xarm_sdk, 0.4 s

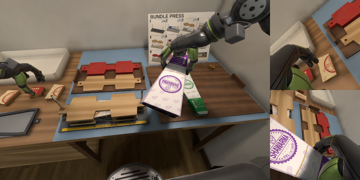R 398 -218 228, -1 0 -100, 61 80 0, 65, tips 15 8 124, 24 89 125, 7 88 125, -10 43 56, -22 42 50. L 494 330 140, 1 0 -100, -100 9 -1, 59, tips 15 -10 125, 24 -84 126, 6 -83 125, -10 -40 66, -21 -39 59. Base. Head -10 49. Camera 98 -14 493, 64 -12 -76, -18 -98 0
right.set_servo_cartesian([398.2, -218.2, 227.9, -179.8, -0.6, 142.7])
right.set_gripper_position(578)
right.move_thumb(15.0, 8.1, 124.4)
right.move_index(23.6, 89.4, 125.4)
right.move_middle(6.6, 87.5, 124.9)
right.move_ring(-10.4, 42.9, 55.7)
right.move_little(-22.1, 42.0, 50.5)
left.set_servo_cartesian([493.6, 330.4, 139.7, -179.2, -0.1, -95.3])
left.set_gripper_position(518)
left.move_thumb(15.5, -10.0, 124.6)
left.move_index(24.3, -83.7, 125.8)
left.move_middle(6.1, -83.4, 125.2)
left.move_ring(-10.0, -40.0, 66.0)
left.move_little(-21.1, -39.1, 59.3)
base.move(0.0, 0.0, 0.0)
head.move(-10.3, 49.2)

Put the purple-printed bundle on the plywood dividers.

right.set_servo_cartesian([400.4, -123.2, 229.4, -180.1, -1.2, 177.0])
right.set_gripper_position(445)
right.move_thumb(17.1, 40.3, 119.0)
right.move_index(22.5, 72.9, 125.4)
right.move_middle(6.2, 70.9, 122.3)
right.move_ring(-10.2, 42.3, 55.9)
right.move_little(-21.4, 41.2, 50.9)
left.set_servo_cartesian([493.2, 330.8, 139.7, -179.2, -0.1, -95.3])
left.set_gripper_position(516)
left.move_thumb(15.4, -9.8, 124.6)
left.move_index(24.3, -83.6, 125.8)
left.move_middle(6.1, -83.3, 125.3)
left.move_ring(-10.0, -40.0, 65.8)
left.move_little(-21.6, -39.2, 58.9)
base.move(0.1, 0.1, 0.0)
